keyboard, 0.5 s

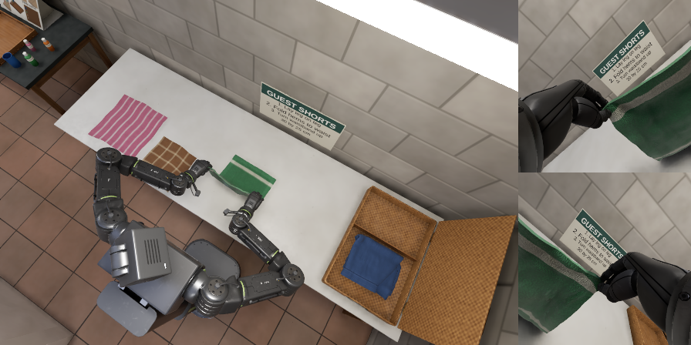R 14 1288 344, 20 91 37, 45 -42 79, 0, tips 14 40 101, 17 51 106, 4 40 102, -10 42 102, -23 43 92. L -210 1287 487, 25 91 34, -52 42 -74, 0, tips 14 -42 101, 18 -49 106, 4 -39 103, -11 -40 102, -23 -42 92. Base. Camera 1583, 3 94 34, 100 -3 0

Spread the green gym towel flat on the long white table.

R> d21 r61 w32 L> d20 r62 w33
